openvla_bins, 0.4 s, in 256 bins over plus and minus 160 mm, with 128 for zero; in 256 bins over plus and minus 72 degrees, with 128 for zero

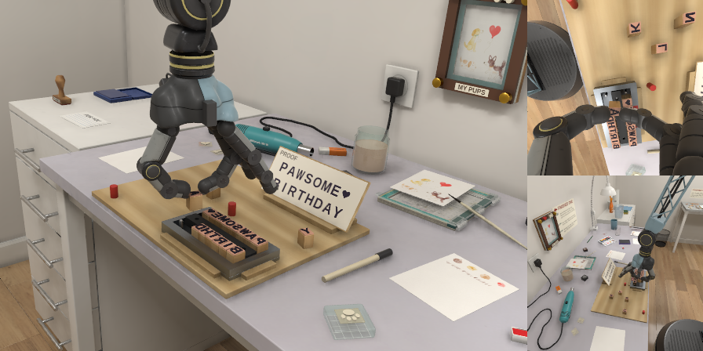R -102 25 781, -3 92 39, 87 -16 46, 12, tips 0 -19 158, 30 111 167, 0 16 160, -30 111 168. Base. Camera 399, 5 -92 -38

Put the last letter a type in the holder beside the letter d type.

127 138 113 129 112 121 0 128 128 128 128 128 128 128 128 128 128 128 128 128 128 128
